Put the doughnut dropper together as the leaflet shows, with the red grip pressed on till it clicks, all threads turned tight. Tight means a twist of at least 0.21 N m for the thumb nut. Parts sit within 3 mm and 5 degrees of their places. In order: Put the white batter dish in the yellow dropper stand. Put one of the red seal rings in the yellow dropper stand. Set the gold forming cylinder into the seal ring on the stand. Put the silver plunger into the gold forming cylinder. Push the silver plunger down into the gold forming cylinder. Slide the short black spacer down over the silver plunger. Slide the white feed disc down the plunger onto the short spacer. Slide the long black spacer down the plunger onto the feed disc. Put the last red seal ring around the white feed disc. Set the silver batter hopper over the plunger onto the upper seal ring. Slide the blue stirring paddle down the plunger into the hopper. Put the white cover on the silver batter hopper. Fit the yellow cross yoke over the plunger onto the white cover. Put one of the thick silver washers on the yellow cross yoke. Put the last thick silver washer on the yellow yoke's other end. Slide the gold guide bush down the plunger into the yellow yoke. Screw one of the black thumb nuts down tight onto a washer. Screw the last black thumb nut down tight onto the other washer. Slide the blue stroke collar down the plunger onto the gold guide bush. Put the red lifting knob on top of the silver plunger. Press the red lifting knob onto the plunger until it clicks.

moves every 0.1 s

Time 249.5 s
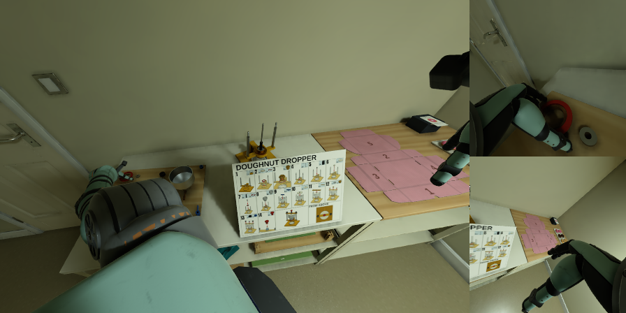C544 R577543289500600500578500562081t513490603i518589604m503590605e591491207 L347657381516589542592502461055t513507604i512415605m505464562e407592301 E552541

hold
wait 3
L502498499
hold
L501497499
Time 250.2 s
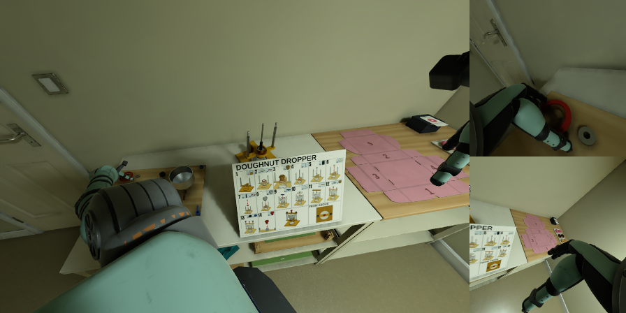C544 R577543289500600500578500562081t513490603i518589604m503590605e591491207 L348657381516589542592502461055t513507604i512415605m505464562e407592301 E552541

hold
Lt500496500i500503500
Lt500490500i500509500
Lt500492501i500508501
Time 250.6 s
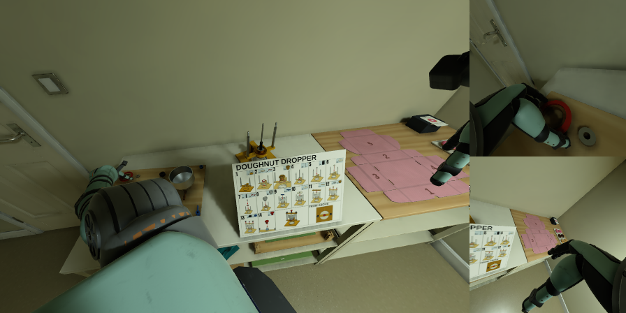C544 R577543289500600500578500562081t513490603i518589604m503590605e591491207 L347657381516589542592502461045t513501604i512421605m505464562e406592301 E552541

Lt500494501m500500499
Lt500498500i500501500m500499500
Lt500497500i500502500
Lt499500500i500499500
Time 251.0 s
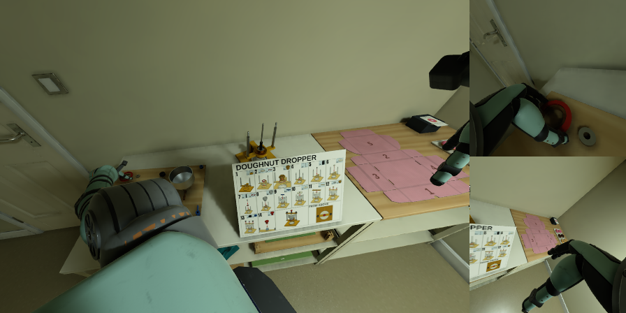C544 R577543289500600500578500562081t513490603i518589604m503590605e591491207 L347657381516589542592502461042t513498605i512423606m505463562e406592301 E552541

Lt500496501i501504501m500500498
Lm500500497
Lt500495500i500505500
Lm500500497
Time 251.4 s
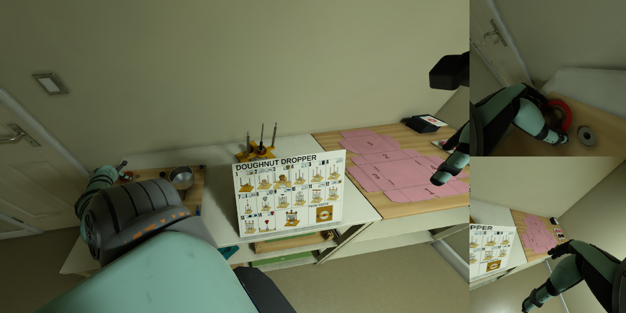C544 R577543289500600500578500562081t513490603i518589604m503590605e591491207 L347657381516589542592502461041t513497605i513424606m505463560e406592301 E552541

hold
Lt500495500m500500497
L502496499t500494500i500505500
L509485498m500500498
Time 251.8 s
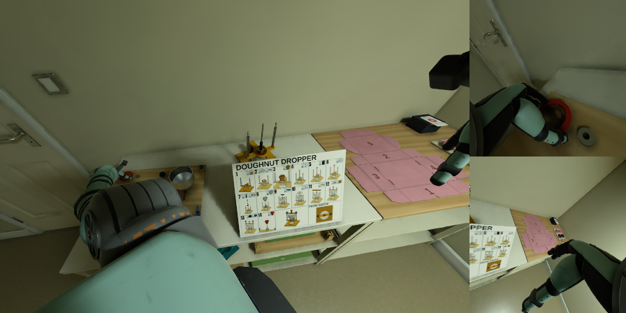C544 R577543289500600500578500562081t513490603i518589604m503590605e591491207 L348656381516589542592502461041t513496605i512424606m505463556e406592300 E552541

L518473496500501500500i500506500m500500498
L531467497501504499500e484493463
L542464500501506499500
L549465504500506500500
